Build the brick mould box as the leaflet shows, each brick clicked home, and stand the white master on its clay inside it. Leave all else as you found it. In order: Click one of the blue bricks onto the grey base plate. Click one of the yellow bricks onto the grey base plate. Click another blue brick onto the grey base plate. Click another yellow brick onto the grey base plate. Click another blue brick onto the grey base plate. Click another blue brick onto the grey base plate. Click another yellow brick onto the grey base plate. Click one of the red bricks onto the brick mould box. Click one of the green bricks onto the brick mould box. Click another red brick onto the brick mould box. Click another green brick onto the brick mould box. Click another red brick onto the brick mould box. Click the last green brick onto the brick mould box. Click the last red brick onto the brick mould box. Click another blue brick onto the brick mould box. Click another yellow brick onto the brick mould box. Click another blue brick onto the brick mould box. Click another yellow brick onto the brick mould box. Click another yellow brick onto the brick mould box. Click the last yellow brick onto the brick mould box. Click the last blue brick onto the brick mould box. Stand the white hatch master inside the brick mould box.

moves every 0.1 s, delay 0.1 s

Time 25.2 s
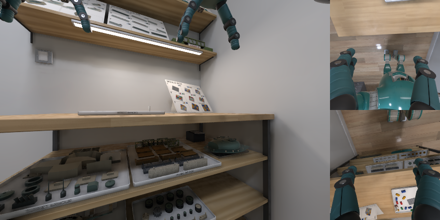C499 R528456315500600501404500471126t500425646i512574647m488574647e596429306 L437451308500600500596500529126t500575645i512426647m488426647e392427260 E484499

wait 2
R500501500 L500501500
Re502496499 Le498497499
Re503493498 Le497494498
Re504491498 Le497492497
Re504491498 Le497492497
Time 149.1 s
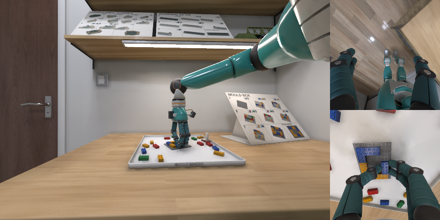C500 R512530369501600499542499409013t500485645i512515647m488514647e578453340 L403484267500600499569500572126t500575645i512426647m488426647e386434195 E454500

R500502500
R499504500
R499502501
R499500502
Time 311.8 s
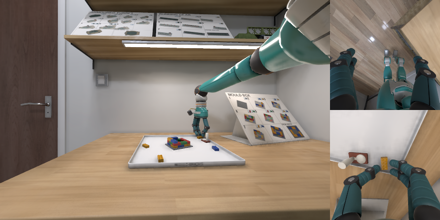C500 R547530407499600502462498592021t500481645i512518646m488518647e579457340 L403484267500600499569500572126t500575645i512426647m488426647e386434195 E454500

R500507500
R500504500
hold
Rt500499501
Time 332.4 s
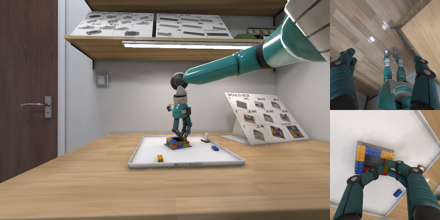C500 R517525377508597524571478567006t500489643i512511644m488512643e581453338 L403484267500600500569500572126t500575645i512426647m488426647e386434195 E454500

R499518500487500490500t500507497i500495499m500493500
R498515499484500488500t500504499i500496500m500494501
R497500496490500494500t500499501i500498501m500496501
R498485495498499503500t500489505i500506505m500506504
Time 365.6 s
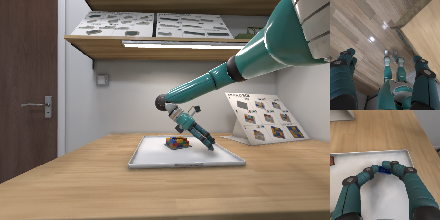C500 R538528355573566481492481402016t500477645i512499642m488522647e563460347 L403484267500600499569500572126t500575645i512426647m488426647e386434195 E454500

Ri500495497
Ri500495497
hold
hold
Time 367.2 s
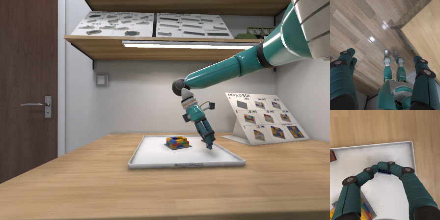C500 R538526354538592490498490401013t500477646i512492638m488522647e584451336 L403484267500600499569500572126t500575645i512426647m488426647e386434195 E454500

R501499498504500516500
R501499498504500516500e524495477
R501500499504500516500
R501500499504500516500
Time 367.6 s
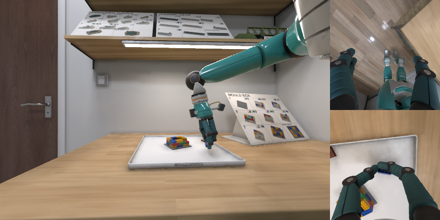C500 R538526354514599496500496400013t500477646i512492638m488522647e595448325 L403484267500600499569500572126t500575645i512426647m488426647e386434195 E454500

R501499499503501515500
R501500498503501515500
R501500499504500516500
R501500499504500516500
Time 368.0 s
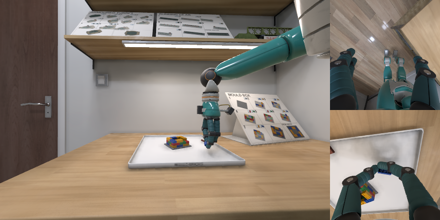C500 R538526354491600501500501400013t500477646i512492638m488522647e603446314 L403484267500600500569500572126t500575645i512426647m488426647e386434195 E454500

R502500499504500516500
R502500499504500516500
R501500499504500516500
R501501499504500515500
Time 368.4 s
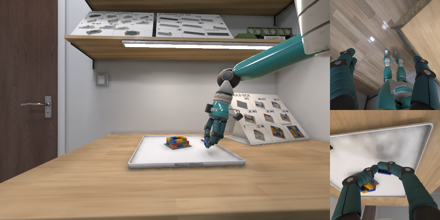C500 R538526353468594507499507400013t500477646i512492638m488522647e610447302 L403484267500600500569500572126t500575645i512426647m488426647e386434195 E454500

R501501499504500515500
R500502498503500515500e510508479
R501505499503500513500e504499486
R501508500502500510500e500493494
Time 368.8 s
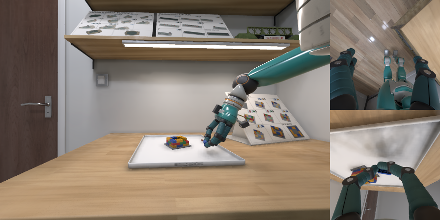C500 R538527353448585512497512401013t500477646i512492638m488522647e614449294 L403484267500600499570500572126t500575645i512426647m488426647e386434195 E454500

R501508500501501506500e499495499
R500507500501500503500
R500507500
R500508500
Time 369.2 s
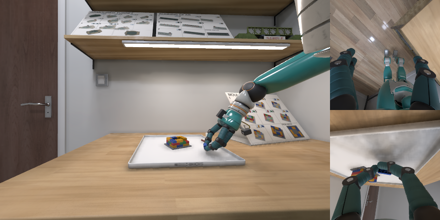C500 R538530353443581513496513401013t500477646i512492638m488522647e614449294 L403484267500600500569500572126t500575645i512426647m488426647e386434195 E454500

R500507500
R500505500
R500504500
R500503500
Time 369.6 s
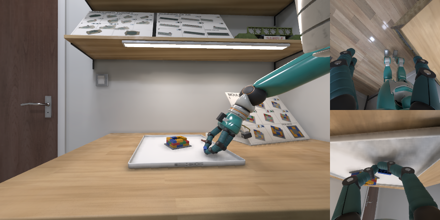C500 R538533353443581513497514401013t500477646i512492638m488522647e614449295 L403484267500600499569500572126t500575645i512426647m488426647e386434195 E454500

hold
hold
Rt500496500i500495497m500503500
hold
Rt500496500i500496497m500503500
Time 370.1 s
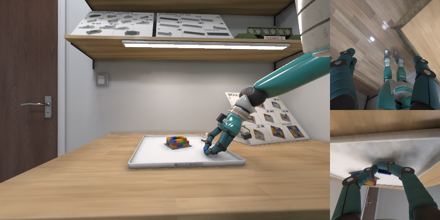C500 R538533353444581513497514401014t500476646i512490637m488523647e614449296 L403484267500600499569500572126t500575645i512426647m488426647e386434195 E454500

Rt500495500m500503500
Rt500495500m500503500
Rt500495500m500503500
Rt500495500m500503500
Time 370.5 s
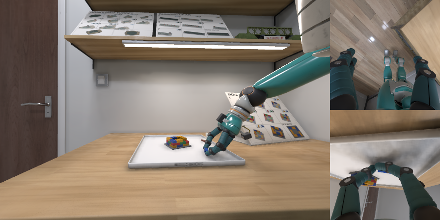C500 R538533353444581513497513401020t500470646i512487635m488526647e614449296 L403484267500600499569500572126t500575645i512426647m488426647e386434195 E454500

Rt500495500m500503500
Rm500503500
Rm500503500
Rm500503500
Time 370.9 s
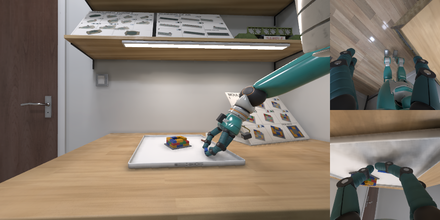C500 R538533353444581513497513401027t500465646i512487635m488529647e614449296 L403484267500600499569500572126t500575645i512426647m488426647e386434195 E454500

Rm500503500
Rm500504500
R500498500
R500495500m500504500
R500492499m500504500
R500490499m500502500
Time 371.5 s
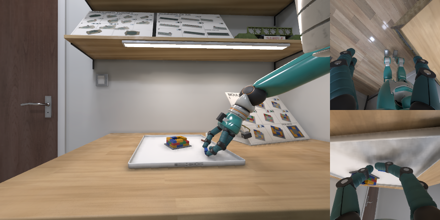C500 R538531353444581513497513401029t500465646i512487635m488533647e614449294 L403484267500600499569500572126t500575645i512426647m488426647e386434195 E454500

R500493500
hold
hold
R499499500498500493500t500504500i500521509m500496500
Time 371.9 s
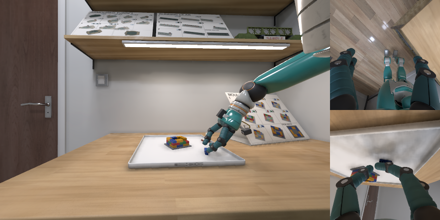C500 R538529353444581513497513401029t500465646i512487635m488535647e614448294 L403484267500600499569500572126t500575645i512426647m488426647e386434195 E454500

R498497500497500487500t500512500i500531512m500488500
R498497500496500484500t500512500m500488500
R499497501496500484500t500512500m500488500
R498497500496499484500t500503499i500504501m500499500
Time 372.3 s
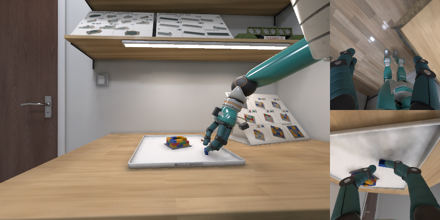C500 R538528353460591509499509400028t500475646i512514646m488525647e608441302 L403484267500600499569500572126t500575645i512426647m488426647e386434195 E454500

R498497500496499484500t500508497i500495498m500494498
R499497501496500484500t500502500i500500499m500498500
R499497501496500484500t500508498i500496498m500493498
R498497501497500484500t500511497i500494498m500491498
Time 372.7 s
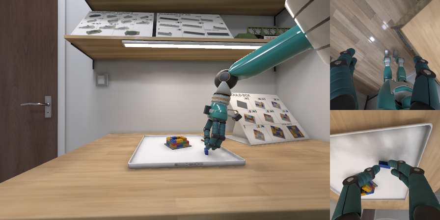C500 R538527353483598503501503400019t500481644i512514645m488520646e602439312 L403484267500600499569500572126t500575645i512426647m488426647e386434195 E454500

R498498501497500485500t500499500i500502501m500500501
R499499500498500491500t500495502i500506502
R500500500499500497500m500504502
hold
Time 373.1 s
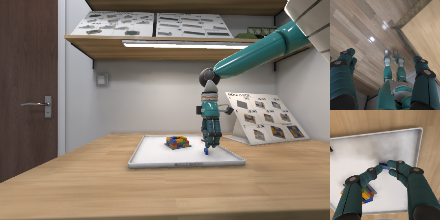C500 R537526353500600500501500400017t500483644i512516646m488518646e598441318 L403484267500600499570500572126t500575645i512426647m488426647e386434195 E454500

hold
R497499500
R495498500
R494497501
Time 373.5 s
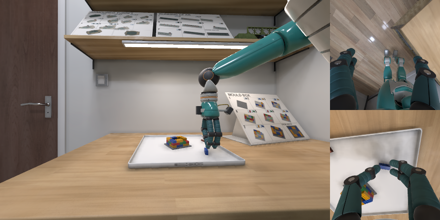C500 R536526353500600499501499400020t500481645i512518646m488518647e598441319 L403484267500600499569500572126t500575645i512426647m488426647e386434195 E454500

R494497501
hold
hold
hold
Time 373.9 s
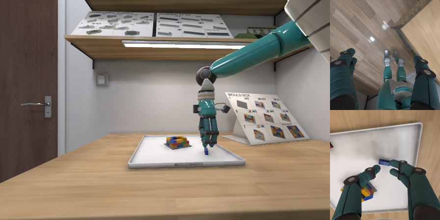C500 R535525353500600499501499400020t500481645i512518646m488518647e597442320 L403484267500600499569500572126t500575645i512426647m488426647e386434195 E454500

R500500500500502500500
R500500500500505500500
R500501500500513500500
R500501500500521500500
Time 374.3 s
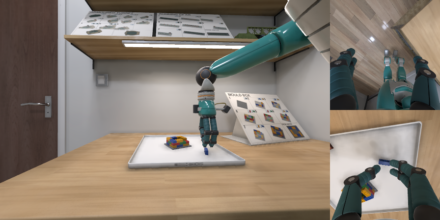C500 R535525353500600499495499400020t500481645i512518646m488518647e597441320 L403484267500600499569500572126t500575645i512426647m488426647e386434195 E454500

R500500500500529500500
R500500500500534500500
R500501500500536500500
R500501500500536500500e501502500
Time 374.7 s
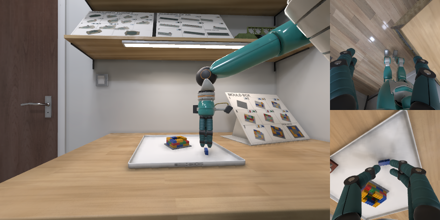C500 R535525353499600500452499412020t500481645i512518646m488518647e597441319 L403484267500600499569500572126t500575645i512426647m488426647e386434195 E454500

R500501500500536500500
R500501500500536500500
R500500500500536500500
R500500500500537500500
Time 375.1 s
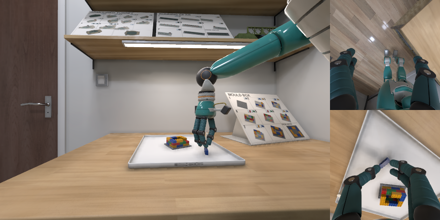C500 R535526353499600500413499450020t500481645i512518646m488518647e597441319 L403484267500600499569500572126t500575645i512426647m488426647e386434195 E454500

R500501501500536500500
R500501500500535500500
R500500500500532500500
R500500500500526500500
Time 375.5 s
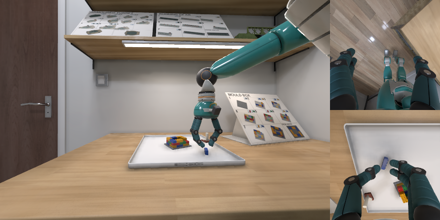C500 R535526353499600500400499501020t500481645i512518646m488518647e596440319 L403484267500600499569500572126t500575645i512426647m488426647e386434195 E454500

R500501500500517500500
R500500500500508500500
R500500500500503500500
hold
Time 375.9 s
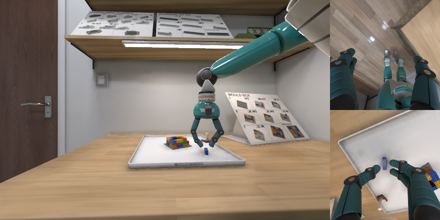C500 R535526353499600501403499523020t500481645i512518646m488518647e596439319 L403484267500600499569500572126t500575645i512426647m488426647e386434195 E454500

hold
R492500503502500506500e503503498
R486500505503500510500
R491502503502500507500
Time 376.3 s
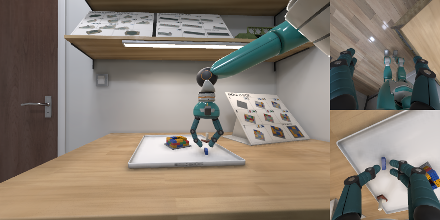C500 R532526354493600502403493524021t500481645i512518646m488518647e597440319 L403484267500600499569500572126t500575645i512426647m488426647e386434195 E454500

R499504500
R502505500
R502505500
R503503499
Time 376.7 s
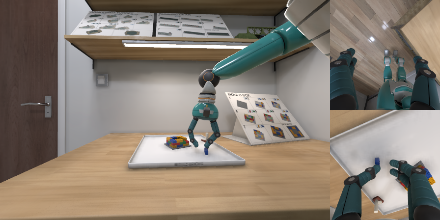C500 R531528355489599504403489524020t500481645i512518646m488518647e597440318 L403484267500600499569500572126t500575645i512426647m488426647e386434195 E454500

R505502498
R507503498t500498501
R508504498
R508504498t500498501
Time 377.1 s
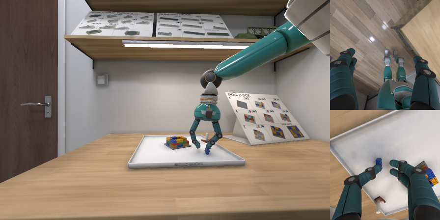C500 R534528354490599504403489524020t500481645i512518646m488518647e598439316 L403484267500600500569500572126t500575645i512426647m488426647e386434195 E454500

R508502498
R508498498
R507493498
R504491499499500498500
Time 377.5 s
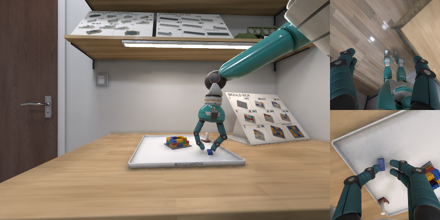C500 R537528353490599504403489524022t500480646i512518646m488518647e600437313 L403484267500600499569500572126t500575645i512426647m488426647e386434195 E454500

R502491500499500496500t500501500
R500495501499500494500
R500499500498500493500
hold
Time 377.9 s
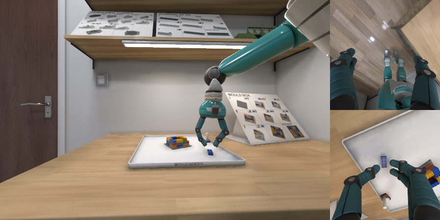C500 R538525353496600502403496524021t500481646i512518646m488518647e598438316 L403484267500600499569500572126t500575645i512426647m488426647e386434195 E454500

hold
hold
hold
R500499500
hold
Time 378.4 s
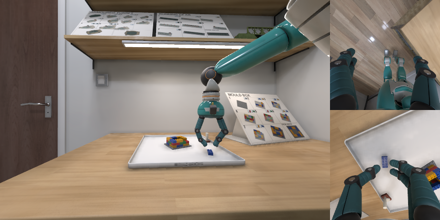C500 R538525353498600501403498524021t500481646i512518646m488518647e598438316 L403484267500600499569500572126t500575645i512426647m488426647e386434195 E454500

R499499500
hold
hold
hold
R500500500500498500500
